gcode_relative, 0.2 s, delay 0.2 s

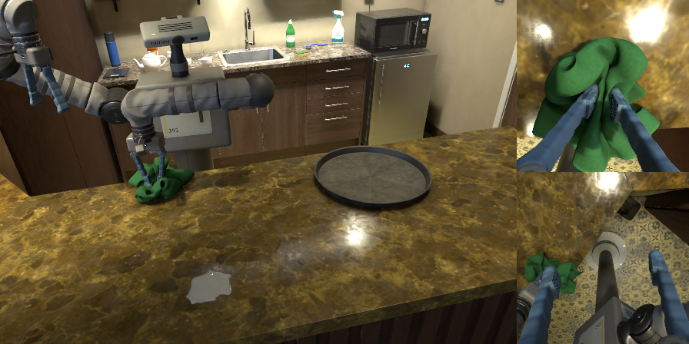R 326 -354 289, 0 0 -100, -66 -75 0, 124. L 394 -101 33, 1 -1 -100, -18 -98 0, 12. Camera 1439 109 645, -86 9 -51, 14 99 -5

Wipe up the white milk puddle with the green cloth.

T2 G91 G1 X11.1 Y2.9 Z32.2 A-2.7 B-2.1 C4.0 S6.7
